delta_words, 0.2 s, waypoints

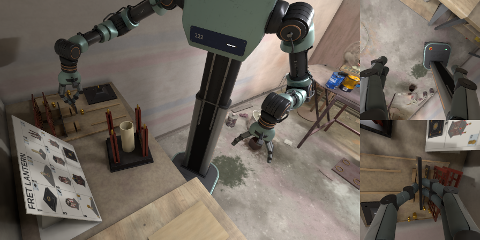R -436 609 752, -14 98 -11, -75 -18 -63, 1, tips 0 -10 145, 12 9 146, -12 8 147. L 363 613 532, 0 100 0, -89 0 46, 126, tips 0 75 145, 12 -74 147, -12 -74 147. Base. Camera 1669, 7 67 74, 99 -11 0

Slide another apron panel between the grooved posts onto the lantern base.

R right 85 up 77 near 36 ccw 24 close 1t500509496i500494498m500492497 L right 0 tipaway 0 B499501500
